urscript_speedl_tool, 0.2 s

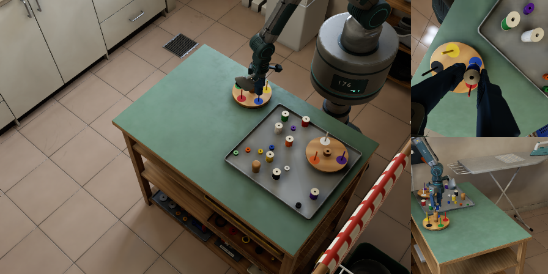R 168 1403 1231, 1 100 1, -31 1 -95, 29. Base. Camera 2331, -3 81 58, 100 4 0

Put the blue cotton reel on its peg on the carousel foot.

speedl(in_tool([0.000, 0.000, 0.096, 0.00, 0.00, 0.00]), a=5)
rq_move(200)
set_base([0.000, 0.000, 0.00])
